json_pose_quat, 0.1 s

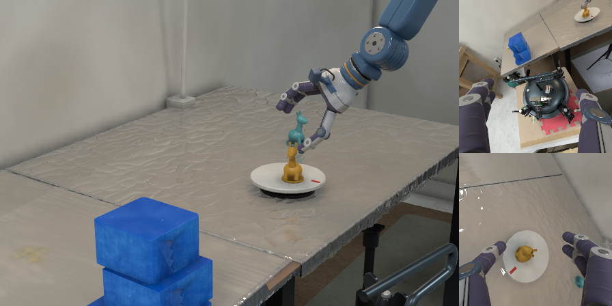R 705 -390 160, 62 -35 -70, 12 -84 53, 91, tips 0 -57 146, 12 51 147, -12 52 147. L 592 281 299, 63 -50 -60, -78 -46 -43, 126, tips 0 75 145, 12 -74 147, -12 -74 147. Camera 1124 1018 621, -19 -92 -34, -98 20 0
{"right": {"position": [0.705, -0.390, 0.160], "rotation": [0.242, 0.911, 0.144, 0.300], "gripper": 0.091, "thumb": [0.000, -0.057, 0.146], "index": [0.012, 0.051, 0.147], "middle": [-0.012, 0.052, 0.147]}, "left": {"position": [0.592, 0.281, 0.299], "rotation": [0.025, 0.729, -0.517, 0.447], "gripper": 0.126, "thumb": [0.000, 0.075, 0.145], "index": [0.012, -0.074, 0.147], "middle": [-0.012, -0.074, 0.147]}}

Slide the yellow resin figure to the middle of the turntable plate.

{"right": {"position": [0.697, -0.395, 0.149], "rotation": [0.202, 0.919, 0.077, 0.329], "gripper": 0.076, "thumb": [0.000, -0.050, 0.146], "index": [0.012, 0.040, 0.147], "middle": [-0.012, 0.041, 0.147]}, "left": {"rotation": [0.025, 0.730, -0.517, 0.446]}}
